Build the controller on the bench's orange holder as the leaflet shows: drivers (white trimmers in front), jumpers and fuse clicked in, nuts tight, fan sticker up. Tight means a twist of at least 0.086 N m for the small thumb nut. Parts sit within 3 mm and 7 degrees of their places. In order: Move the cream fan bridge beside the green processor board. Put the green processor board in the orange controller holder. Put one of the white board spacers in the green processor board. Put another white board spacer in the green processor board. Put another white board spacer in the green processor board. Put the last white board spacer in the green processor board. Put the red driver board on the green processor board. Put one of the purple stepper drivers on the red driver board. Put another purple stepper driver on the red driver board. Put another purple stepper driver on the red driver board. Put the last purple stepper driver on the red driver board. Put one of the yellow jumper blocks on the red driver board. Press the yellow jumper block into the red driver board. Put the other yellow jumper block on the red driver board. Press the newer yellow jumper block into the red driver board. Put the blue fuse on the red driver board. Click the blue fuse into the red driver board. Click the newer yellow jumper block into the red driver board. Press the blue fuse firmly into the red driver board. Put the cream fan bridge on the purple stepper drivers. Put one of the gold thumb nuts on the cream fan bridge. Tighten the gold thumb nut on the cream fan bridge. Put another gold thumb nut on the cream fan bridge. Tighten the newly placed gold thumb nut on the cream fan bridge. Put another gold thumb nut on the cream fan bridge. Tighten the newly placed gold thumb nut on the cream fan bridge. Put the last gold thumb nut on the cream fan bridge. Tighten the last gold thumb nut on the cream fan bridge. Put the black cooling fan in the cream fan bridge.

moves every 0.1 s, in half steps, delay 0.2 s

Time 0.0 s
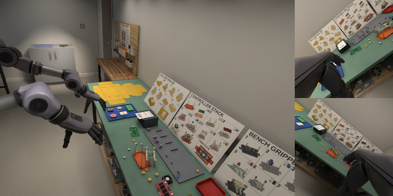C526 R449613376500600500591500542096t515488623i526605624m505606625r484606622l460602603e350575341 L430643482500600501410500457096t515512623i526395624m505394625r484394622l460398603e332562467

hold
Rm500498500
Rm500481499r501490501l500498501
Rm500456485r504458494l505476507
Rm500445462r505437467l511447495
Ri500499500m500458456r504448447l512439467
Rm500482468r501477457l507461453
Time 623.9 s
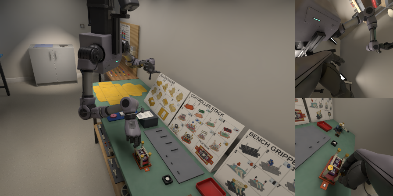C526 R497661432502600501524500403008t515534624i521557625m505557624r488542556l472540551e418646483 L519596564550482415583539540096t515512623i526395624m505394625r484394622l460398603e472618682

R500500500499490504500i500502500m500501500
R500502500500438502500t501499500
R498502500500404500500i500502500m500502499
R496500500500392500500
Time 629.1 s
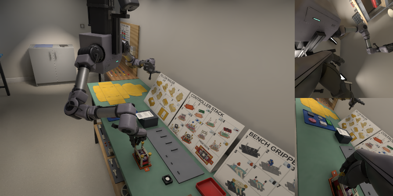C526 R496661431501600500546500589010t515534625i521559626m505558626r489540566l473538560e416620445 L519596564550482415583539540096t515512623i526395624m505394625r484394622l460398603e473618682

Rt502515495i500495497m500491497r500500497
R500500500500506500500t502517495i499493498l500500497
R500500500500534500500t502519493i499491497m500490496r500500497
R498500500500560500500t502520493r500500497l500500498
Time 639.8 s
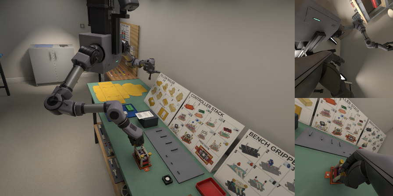C526 R496661432500600501599500486006t510537624i521556625m505560625r488541558l473538553e391616447 L519596564550482415583539540096t515512623i526395624m505394625r484394622l460398603e473618682

R501498492498574500500t507525489m500486493r500501499l500501499
R501498492498574502500t505524490i500495498m500485493r500502499l500501499
R497500490498574502500t498518492m500484492
R495500491500574504500t498517492i499493497m500488494
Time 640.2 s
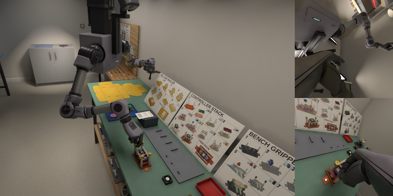C526 R497661433502600500577499436000t520543622i521551622m505561625r488542556l472539551e399635465 L519596564550482415583539540096t515512623i526395624m505394625r484394622l460398603e473618682

R492502497500568504500m500490495
R492502497499542504500
hold
R490504499500502504500i499489496
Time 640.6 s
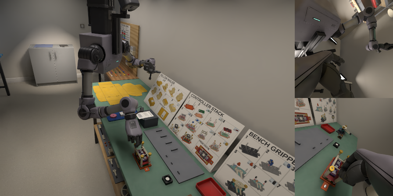C526 R498661432502600500537499407000t521547621i521555624m505558624r488543555l472540551e417646482 L520596564550482415583539540096t515512623i526395624m505394625r484394622l460398603e472618682

hold
Rt498514494
Rt496506497i500494497m500494497r500498503l500499502
Rt494493502i500502500m500501500r500497506l500499505
Rt494484503i501507500m500505501r500497510l500499506
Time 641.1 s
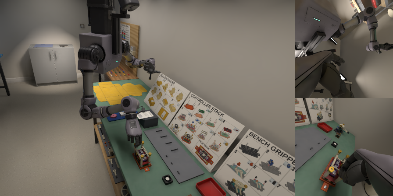C526 R498661432502600500535499406000t521547621i521556625m505558624r488543556l472540551e419647484 L519596564550482415583539540096t515512623i526395624m505394625r484394622l460398603e473618682

R490504499500500504500t493483504m500505501l500500506
Rt492481504m500504501l500499504
Rt490480503l500499503
Rt489480503
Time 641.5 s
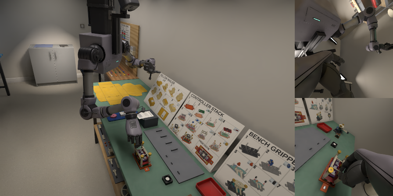C526 R498660431502600499534498406005t521542622i522562625m505563625r489540565l473539558e419647484 L520596564550482415583539540096t515512623i526395624m505394625r484394622l460398603e473618682

R494506503500488502500t494492501
R500502500500450502500t501503500
R500500498500410502500t504507500
R496500499500390500500t504507499
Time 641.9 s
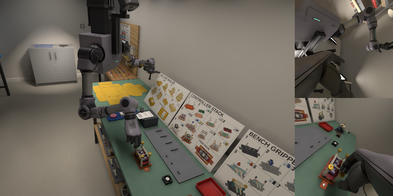C526 R497661432501600499541499409026t511522625i522563625m505563626r489540566l473538560e418647484 L519596564550482415583539540096t515512623i526395624m505394625r484394622l460398603e473618682

R496500500502390500500
R500500504502388500500
R500498502504390500500t500502500i500499500m500497500
R498498498504394500500t500504500i500496500m500494499
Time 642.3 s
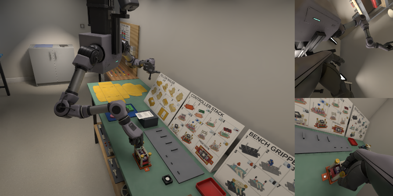C526 R496662432499600498594500466018t515530624i522563625m505564626r489540566l473538560e396630459 L519596564550482415583539540096t515512623i526395624m505394625r484394622l460398603e473617682

R500498496502404500500
R502498500502434498500t500504500i500496500m500494500
R502498504504472498500t500504500i500501500m500501500
Rt500503499i500499500m500500499
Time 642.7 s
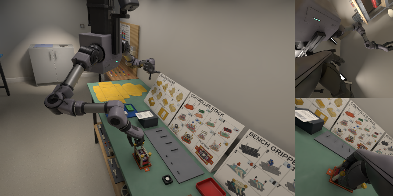C526 R496661431500600499593501537011t515534624i522561625m505559625r489540566l473538560e395612442 L519596564550482415583539540096t515512623i526395624m505394625r484394622l460398603e473618682

Rt501509497i500496499m500497498r500500498l500500498
R500500502500504500500t502514495i499492498m500492497r500500497
R500500502500528500500t502521492i499489496m500488495l500500497
R500500502500556500500t503525489i499488495m500488494r500500497
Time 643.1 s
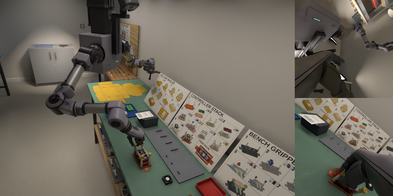C526 R496661432500600500591500542009t515535624i522559625m505558625r489540565l473538559e397612441 L519596564550482415583539540096t515512623i526395624m505394625r484394622l460398603e473618682

R500498502500570500500t503526488i499488495m500488494r500500497l500500498
R502498502500574498500t505526488l500500498
R502498500500576498500m500486493r500500497l500500498
R502498498500576500500t509525489i499490496l500500498
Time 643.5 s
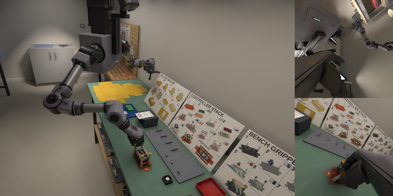C526 R496661432500600500600500502006t512537623i521557624m505558625r489540561l473538556e392613444 L519596564550482415583539540096t515512623i526395624m505394625r484394622l460398603e473618682

R504498498500576500500
R502498498498574500500t511525489m500484492r500501498l500501498
R502498502498574500500t511526488i499488495m500490494l500501498
R504500503500572500500i499486494m500493496r500501498
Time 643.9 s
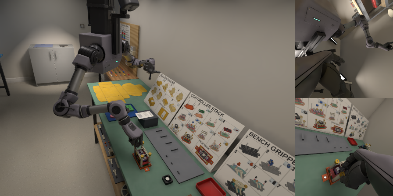C526 R496661431501600500586500449004t510537623i521559625m505554623r489540559l473538554e395629458 L519596563550482415583539540096t515512623i526395624m505394625r484394622l460398603e473618682

R507498505500548500500t511524489i499484494m500501501r500501499l500501498
Rt511523490m500498499r500501499
hold
hold
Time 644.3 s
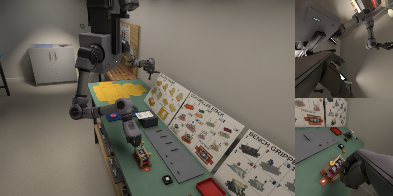C526 R496661432501600500557499418001t511539622i522560625m505549621r488542557l472539551e408643475 L519596564550482415583539540096t515512623i526395624m505394625r484394622l460398603e473618682

Rt506513495i499491497m500498499
Rt500501500i500499500m500500501
Rt499500500i500501500m500501501
Rt499500500m500502501
Rt500500499i500501500m500502500
Ri500501500m500503500
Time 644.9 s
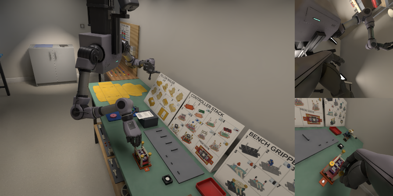C526 R496661431500600499557499418004t511536623i522562626m505549621r488542556l472540551e410644477 L519596563550482415583539540096t515512623i526395624m505394625r484394622l460398603e473618682

Rt501497499i500504500m500505500
Rm500506501
Ri500502500m500506501
Rt500499500i500499500
R506500501500480500500i500498500m500505502
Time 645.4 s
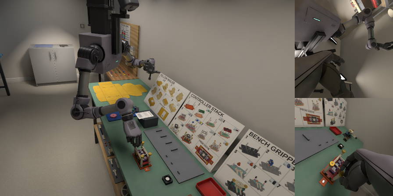C526 R496661432500600499557499418010t512534622i522566626m505552620r488542556l472540551e410644477 L519596564550482415583539540096t515512623i526395624m505394625r484394622l460398603e473618682

R506500501500444500500i500498500m500505503
R506500501500416500500
R506500501502404500500m500507504
R505500505502406500500
